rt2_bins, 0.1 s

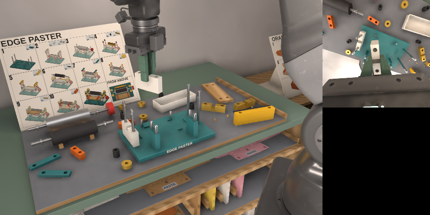R 516 -130 1024, 0 1 -100, -13 -99 -1, 18. Base. Camera 122 483 1319, 44 -76 -48, -87 -49 -4

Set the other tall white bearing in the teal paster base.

0 116 112 127 127 129 111 255 128 128 128
